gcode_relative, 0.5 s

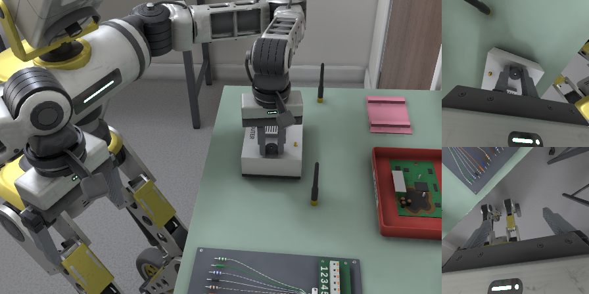R 301 -221 213, 0 0 -100, 0 -100 0, 110. L 362 181 71, 0 0 -100, -83 -56 0, 25. Base. Camera 733 -459 725, -46 60 -66, 82 56 -7

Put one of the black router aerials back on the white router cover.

T2 G91 G1 X-0.1 Y-0.1 Z1.0 A0.0 B0.0 C0.9 S37.7
